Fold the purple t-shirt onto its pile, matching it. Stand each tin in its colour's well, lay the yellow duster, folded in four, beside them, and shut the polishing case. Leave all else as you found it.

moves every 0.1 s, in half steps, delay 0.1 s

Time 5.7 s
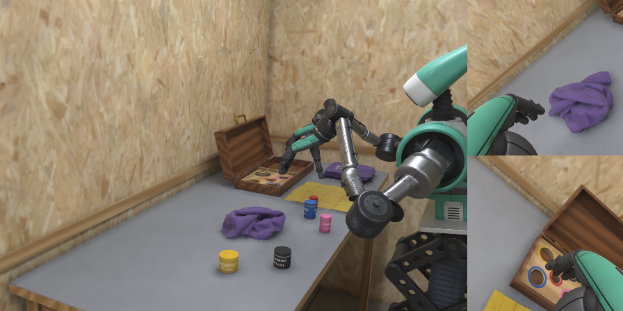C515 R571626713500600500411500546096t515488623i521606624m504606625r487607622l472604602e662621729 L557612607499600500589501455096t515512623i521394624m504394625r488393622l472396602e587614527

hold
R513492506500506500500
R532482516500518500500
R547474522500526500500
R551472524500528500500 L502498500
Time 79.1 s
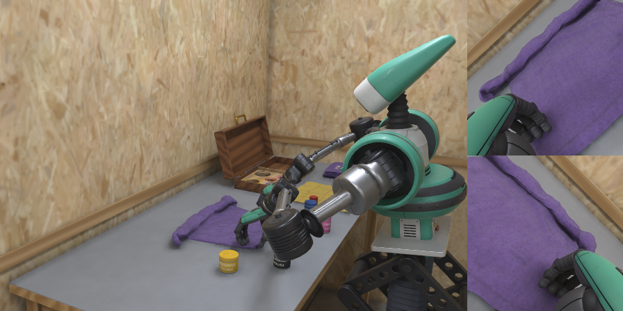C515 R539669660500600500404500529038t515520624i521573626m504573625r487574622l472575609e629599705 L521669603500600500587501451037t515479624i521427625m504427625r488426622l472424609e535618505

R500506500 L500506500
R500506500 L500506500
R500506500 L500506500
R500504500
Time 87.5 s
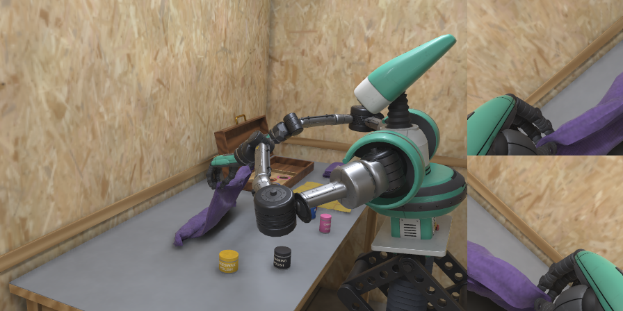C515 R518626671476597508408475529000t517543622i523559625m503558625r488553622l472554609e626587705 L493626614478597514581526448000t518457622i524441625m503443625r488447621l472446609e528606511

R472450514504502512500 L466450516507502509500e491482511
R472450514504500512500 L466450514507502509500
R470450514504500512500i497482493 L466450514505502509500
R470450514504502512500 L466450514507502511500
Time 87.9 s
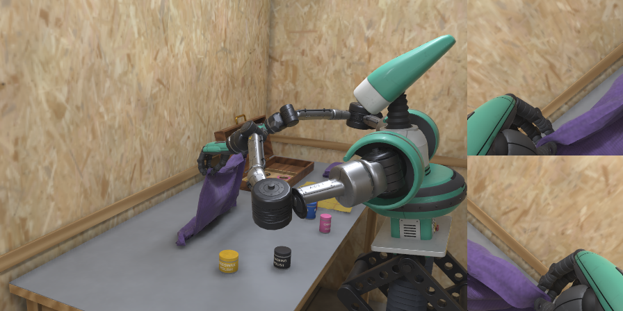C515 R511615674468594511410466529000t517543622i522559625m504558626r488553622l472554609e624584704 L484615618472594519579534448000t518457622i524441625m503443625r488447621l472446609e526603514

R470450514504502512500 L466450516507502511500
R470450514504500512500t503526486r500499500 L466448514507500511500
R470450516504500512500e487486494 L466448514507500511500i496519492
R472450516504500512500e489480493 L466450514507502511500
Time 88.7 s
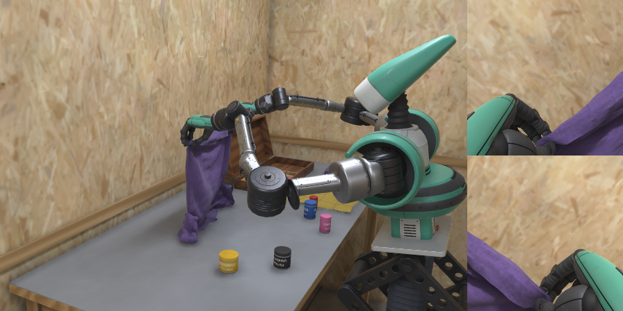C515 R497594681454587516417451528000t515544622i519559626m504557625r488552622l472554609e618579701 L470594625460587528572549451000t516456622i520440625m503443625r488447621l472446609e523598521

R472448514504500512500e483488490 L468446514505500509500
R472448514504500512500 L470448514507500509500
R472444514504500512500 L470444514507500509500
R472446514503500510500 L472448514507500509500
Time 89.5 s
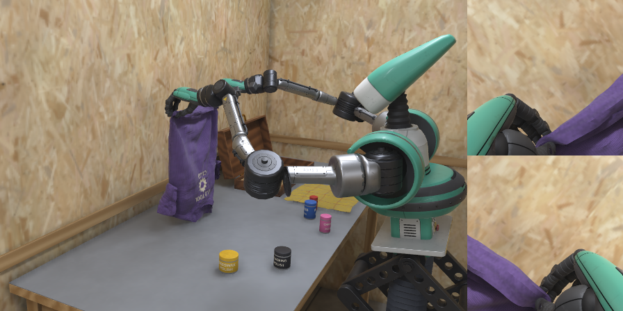C515 R485573687443579520425439526000t515544622i519560626m504558626r488552622l472554609e610574697 L457573631450579535565561455000t516456622i520440626m503443625r488447621l472446609e521591532

R479456511503500508500e484484486 L479456511505500507500
R485466508503500506500l500499500e489488489 L485466508503500506500
R491478505e493492493 L491478505502500504500e499486510
R495490505 L494490503
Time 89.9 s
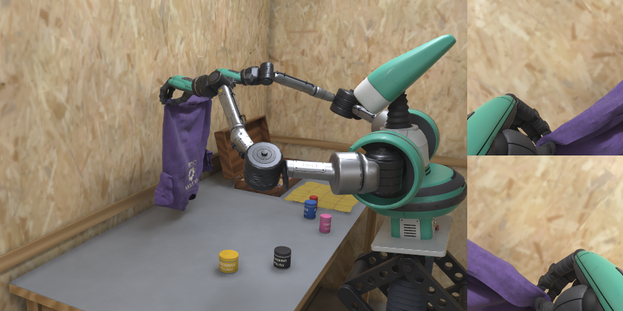C515 R480563689438575522429434524000t517544622i523559626m504558626r488552622l472554609e607571694 L452563634446575538561566457000t516456622i520440626m503443625r488447621l472446609e521587537

R498494500500500502500
hold
hold
hold
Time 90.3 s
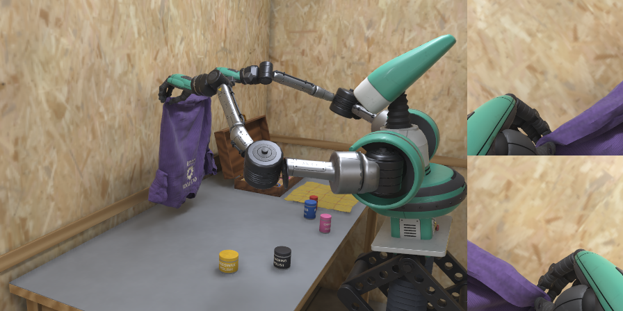C515 R480563689437575522429434524000t517544622i523559626m504558626r488552622l472554609e606571693 L452562634446575538561566457000t516456622i520440626m503443625r488447621l472446609e521586537

hold
hold
hold
hold
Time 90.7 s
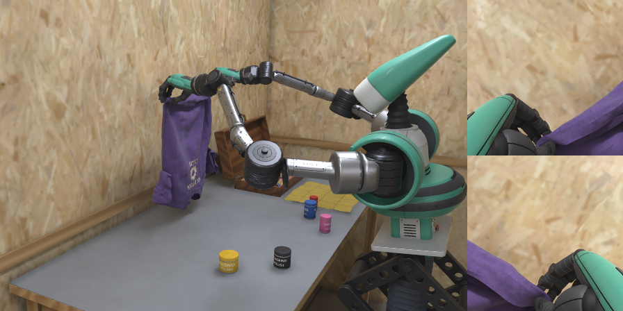C515 R480563689437575522429434524000t517544622i523559626m504558626r488552622l472554609e606571693 L452562634446575538561567457000t516456622i520440626m503443625r488447621l472446609e521586537

hold
hold
hold
hold
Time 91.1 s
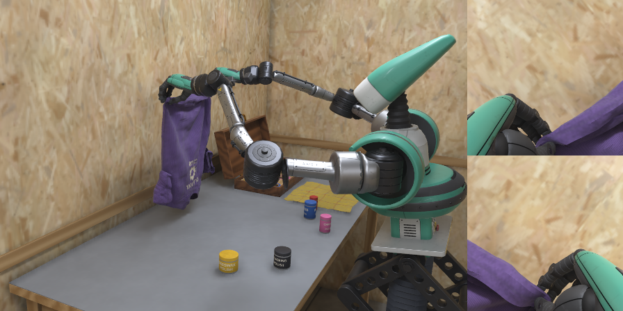C515 R480563689437575522429434524000t517544622i523559626m504558626r488552622l472554609e606571693 L452562634446575538561566457000t516456622i520440626m503443625r488447621l472446609e521586537

hold
hold
hold
hold
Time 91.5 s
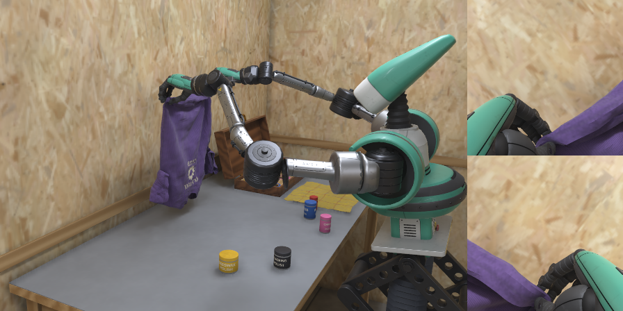C515 R480563689437575522429434524000t517544622i523559626m504558626r488552622l472554609e606571693 L452562634446575538561566457000t516456622i520440626m503443625r488447621l472446609e521586537

hold
hold
hold
hold
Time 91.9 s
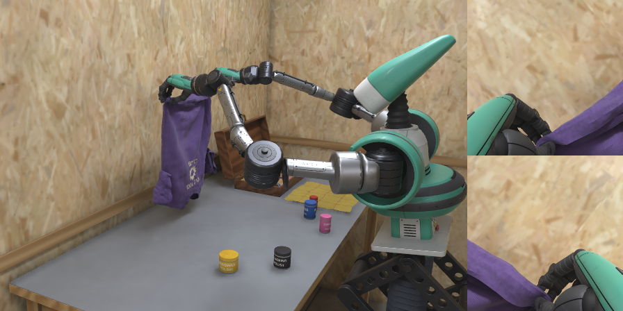C515 R480563689437575522429434524000t517544622i523559626m504558626r488552622l472554609e606571693 L452562634446575538561566457000t516456622i520440626m503443625r488447621l472446609e521586537

hold
hold
hold
hold
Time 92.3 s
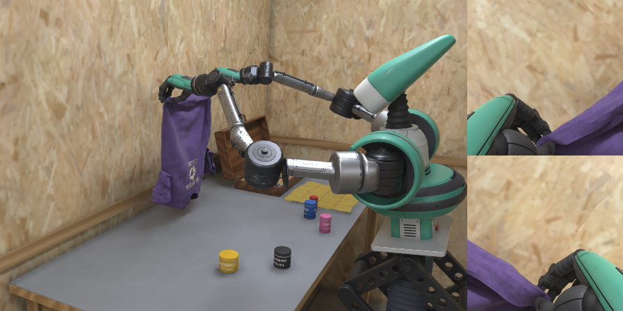C515 R480563689437575522429434524000t517544622i523559626m504558626r488552622l472554609e606571693 L452562634446575538561566457000t516456622i520440626m503443625r488447621l472446609e521586537

hold
hold
hold
hold
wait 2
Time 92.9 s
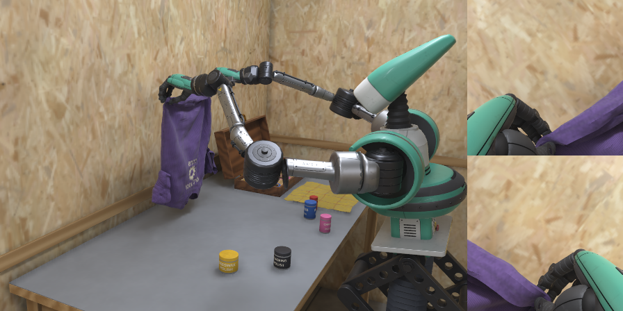C515 R480563689437575522429434524000t517544622i523559626m504558626r488552622l472554609e606571693 L452562634446575538561566457000t516456622i520440626m503443625r488447621l472446609e521586537

hold
hold
hold
hold
R496500502 L496500501
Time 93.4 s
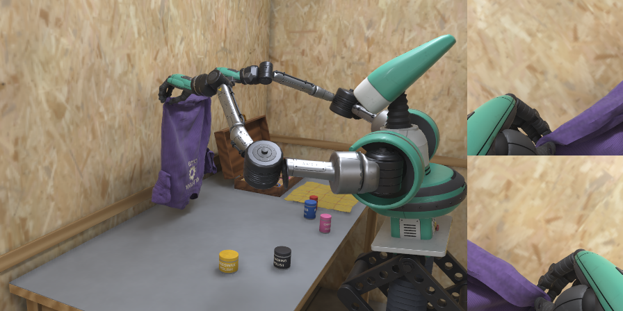C515 R480563689437575522429434524000t517544622i523559626m504558626r488552622l472554609e606571693 L452562634446575538561566457000t516456622i520440626m503443625r488447621l472446609e521586537

R491502505500500502500 L490502503500500502500
R481508510 L479508509502500504500
R472512516502500504500 L472512514
R468516520502500504500 L466516516502500504500
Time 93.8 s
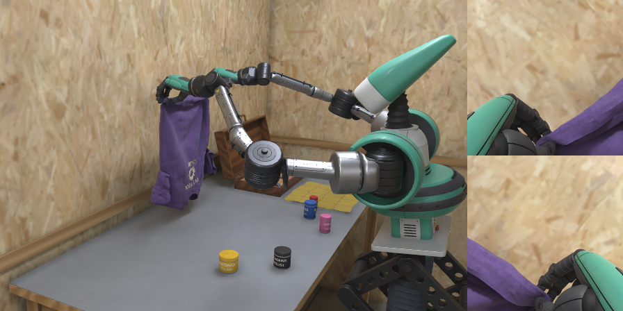C515 R478563690437574522430433524000t517544622i523559626m504558626r488552622l472554609e605571693 L449563635445574539560567458000t516456622i520440626m503443625r488447621l472446609e521586538

R470520518501500504500 L468520514
R477526513m501489495 L477528511
R489532505500500500500 L489532505500500500500
R502538500499500496500 L502538498498500496500
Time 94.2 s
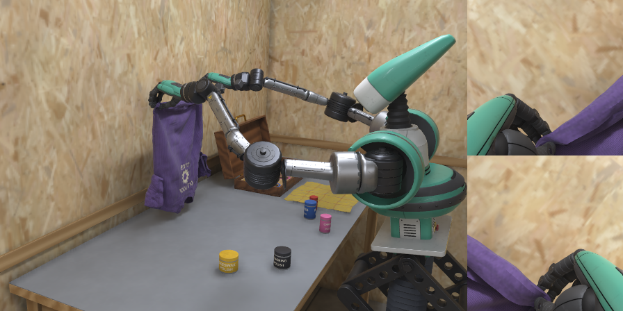C515 R471569694435573522431432524000t517544622i523559626m504558626r488552622l472554609e601574691 L443568638444573539559569458000t516456622i520440626m503443625r488447621l472446609e521588542

R512542496499500494500 L511542493497500494500
R517544494497500492500e518508514 L517546490495500495500
R521548489497500492500 L519548490495500493500
R523546489497500492500 L521546489495500493500e501514476
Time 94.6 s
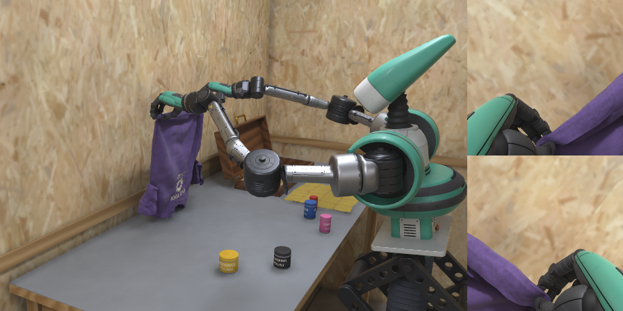C515 R474578693439576521428435525000t517544622i523559626m504558626r488552622l472554609e602577692 L445578637446576537562565456000t516456622i520440626m503443625r488447621l472446609e521592539

R523546487497500490500 L523544489495500491500e501512476
R525542489497500490500 L527544489495500491500e501512476
R528542484496500488500 L530542486493500491500
R532538486496500488500 L532538484493500491500
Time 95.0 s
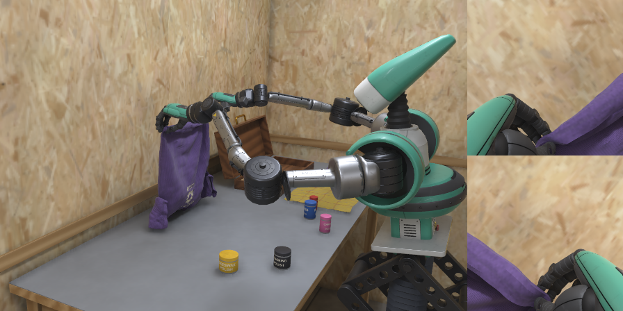C515 R479588691443580520424440526000t517544622i523559626m504558626r488552622l472554609e606579695 L450588634451580535566560454000t516456622i520440626m503443625r488447621l472446609e522595534

R534536482496500488500 L534536484493500491500
R534536484496500488500 L534536484493500491500
R534536482496500488500 L534534484493500489500
R534536484495500489500 L534536482493500489500
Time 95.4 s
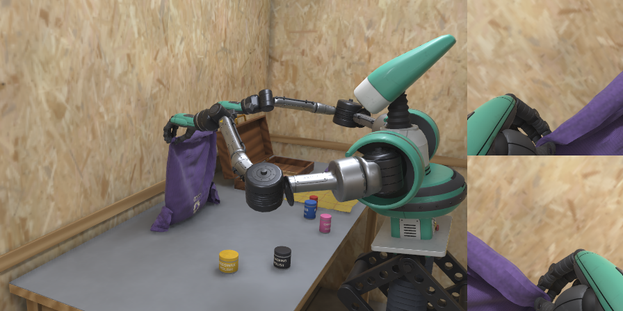C515 R486596687450585518420447527000t517544622i523559626m504558626r488552622l472554609e610581698 L457595631456585530569553452000t516456622i520440626m503443625r488447621l472446609e522598529

R534536482495500489500 L536534481493500489500
R536534483496500486500e519500510 L536536483493500489500
R536534481496500486500e517498508 L534536484493500489500
R534534484496500488500e517500508 L534536482493500491500
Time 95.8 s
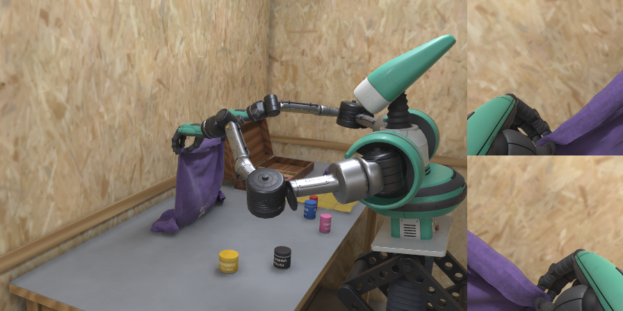C515 R493603684458589515416455529000t517544622i523559626m504558626r488552622l472554609e614583700 L464603627463589526573545449000t516456622i520440626m503443625r488447621l472446609e523600525

R534538482496500488500 L534536482493500491500
R534536482496500488500 L534536484493500489500
R534534482496500488500 L534534484493500489500
R534534484496500488500 L536536483493500489500
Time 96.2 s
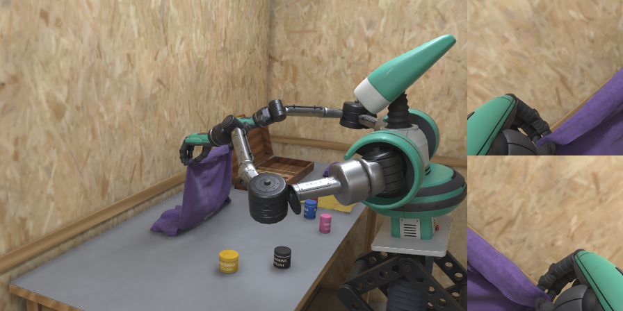C515 R500611680465593513412462530000t517543622i523559626m504558626r488552622l472554609e617583702 L471611623469593521576538447000t516456622i520440626m503443625r488447621l472446609e524602521

R536536483495500489500 L536536481493500489500
R536536481495498489500 L536534483495500491500
R536536481496500486500 L534534484493500491500
R534534484496500486500 L534534484493500491500
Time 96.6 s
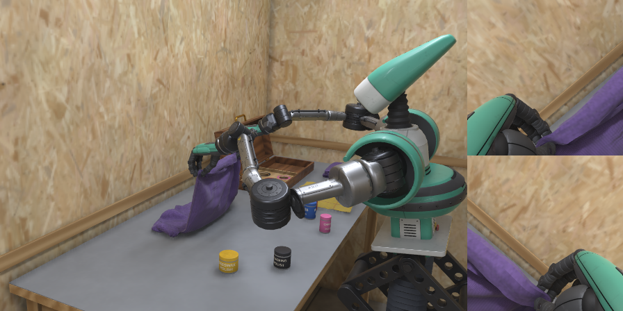C515 R508619676472595510410470531000t517543622i523559626m504558626r488552622l472554609e620585703 L479619619475595517578530446000t516456622i519441625m503443625r488447621l472446609e525604517

R534534482496500488500 L536536483493500489500e504500485
R534536482496500488500e515502506 L536536481493500489500
R536536483496500488500e513500504 L534534482493500489500
R536534483496500488500 L536534483493502489500
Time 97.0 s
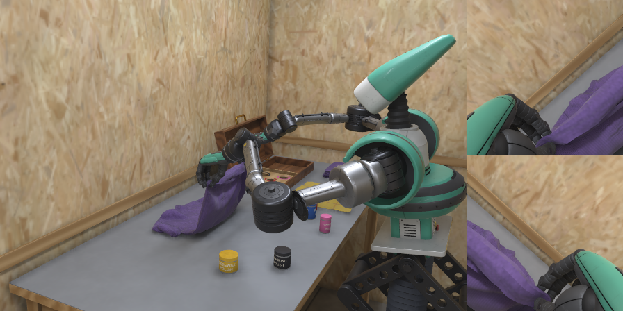C515 R515626672480598507408479532000t517543622i523559625m504558626r488552622l472554609e622587704 L486626616482598512580521444000t516456622i519441625m503443625r488447621l472446609e526605514

R536536481496500488500 L536536483493500489500
R534536482495500489500 L536536483493500491500
R534534484495500489500 L534534482493500491500
R532532484496500488500 L530532484495500491500
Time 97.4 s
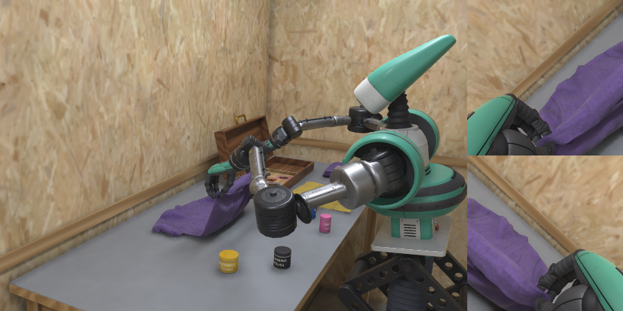C515 R523634668488599504406487533000t517543622i523559625m504558626r488552622l472554609e625588704 L494634612489599507581513443000t516456622i519441625m503443625r488447621l472446609e528606511

R527526487497500490500t502527486 L527528487495500491500
R519518490497500492500 L519520492
R511512495 L513510494498500496500
L506504497
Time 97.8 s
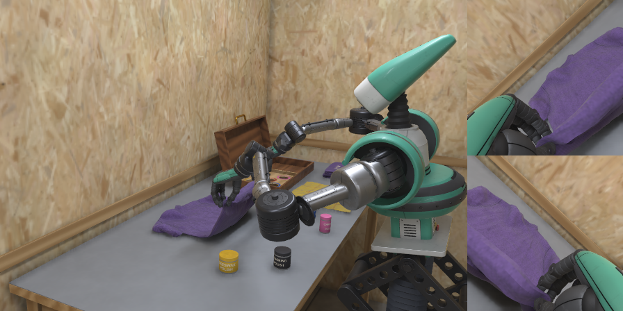C515 R528639666494600502406494533000t517543622i523559625m504558626r488552622l472554609e626590705 L499639609494600504582507443000t516456622i519441625m503443625r488447621l472446609e529608509

hold
hold
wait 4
R504502498 L504502498
R508506497500498498500 L507506495
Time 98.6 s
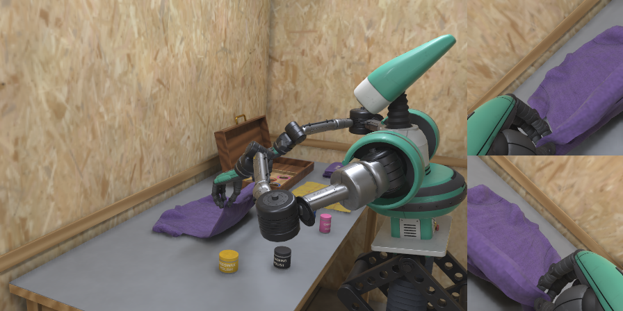C515 R528640666494600502406494533000t517543622i523559625m504558626r488552622l472554609e626590705 L499639609495600504582507443000t516456622i519441625m503443625r488447621l472446609e529608509

R515514494 L513514492498502498500
R521520489500498498500 L519520490
R527526487499498496500 L527526487498502496500
R528530486 L530530486
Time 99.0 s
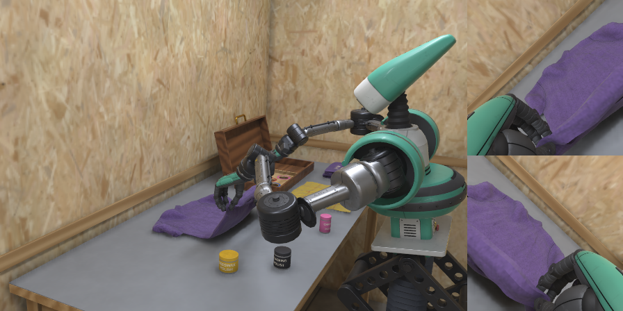C515 R530642665495600502405495532000t517543622i523559625m504558626r488552622l472554609e627591705 L501641608495600503582506442000t516456622i519441625m503443625r488447621l472446609e530609507

R530532486499498496500e515504504 L530532484498502496500
R530532484498498496500 L530532484
R530530484 L530530484498502496500
R530532484499498496500 L530532484498502496500
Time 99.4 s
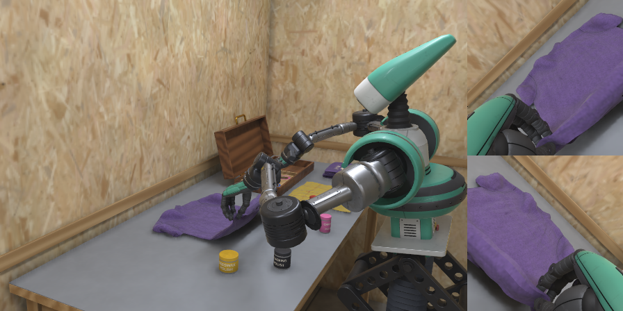C515 R537649661498600501405497531000t517543622i523559625m504558626r488552622l472554609e630592706 L508649604497600502581503441000t516456622i519441625m503443625r488447621l472446609e532610504

R530530486499498496500 L528530484498502496500
R530532486499498496500 L530532484
R530532486 L530532484498502498500
R530532484500498498500 L530532484498504498500
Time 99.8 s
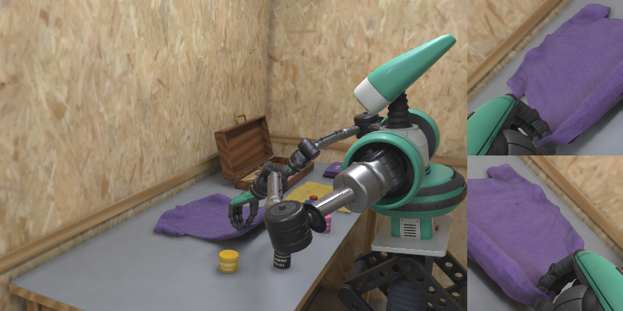C515 R543655658500600500404500530000t517543622i523559625m504558626r488552622l472554609e632595706 L514655601500600500580501440000t516456622i519441625m503443625r488447621l472446609e535611500

R530532484500496498500 L530530484
R530532486 L530532484500504498500e510498483
R528532486500496500500 L530534486
R528534486e510508501 L527534487500502500500
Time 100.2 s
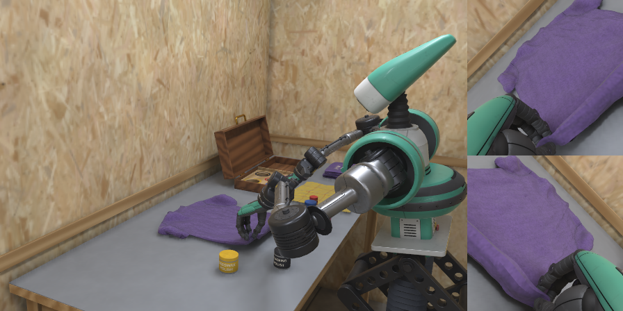C515 R550662655501600500404501528000t517543622i523559625m504558626r488552622l472554609e635598706 L520662598501600499579499438000t516456622i519441625m503443625r488447621l472446609e537612497

R525530487 L523530487500502500500
R519526490498498500500 L519526490
R513520494 L513520494
R508514497500500500500t502527486 L508514497t503474487
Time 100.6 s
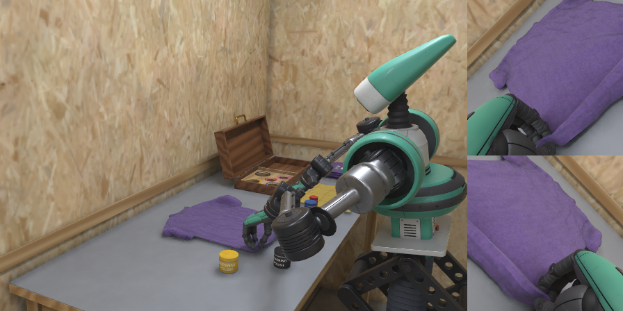C515 R554668652501600500403501526000t517543622i523559625m504558626r488552622l472554609e637600706 L525669595501600499578499437000t517456622i519441625m503443625r488447621l472446609e539613494

R506506497t501520491i497485494m500492496r500501500l500501500 L506506497500500500500t501481492i501515495m501506498r500499500l500499500
R506504497t499504498i497494498m500497498r500505500l500505500 L505504495t500497499i501506498m501501500r500495500l500495500
R506502499t498492502i498500500m500501500r500508500l500506500 L505504493t498508502i501501500m501498501r500493500l500494500
R506502499t498491502l500507500 L505504495t498509502l500494500
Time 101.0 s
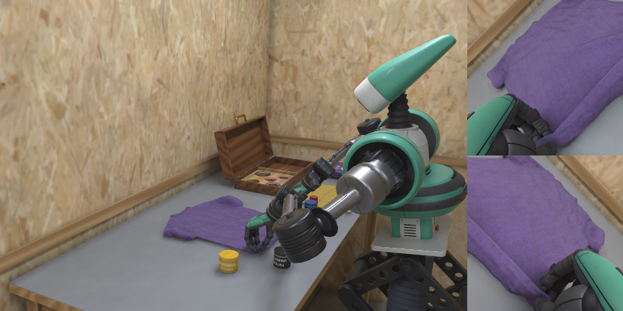C515 R556670652500600500403500526000t517543623i522559626m504558626r488553622l472555609e637601706 L526670595500600500578500437000t517457623i521441626m504443625r488446621l472445609e540613494

R508502499t498488502i500503500m500505500r500506500l500507500 L505504495t497513502i500497500m500495500r500494500l500494500
R508502499t499493501i500502500m500504500r500502500l500504500 L505504495t499507501i500498500m500496500r500498500l500497500
R506502499t500494500i500506500m500508500r500505500l500505500 L507504495t500506500i500494500m500492500r500495500l500494500
R506502499t500498500i500503500m500505500r500502500l500502500 L505504495t500500499i500497499m500495500r500498500l500498500
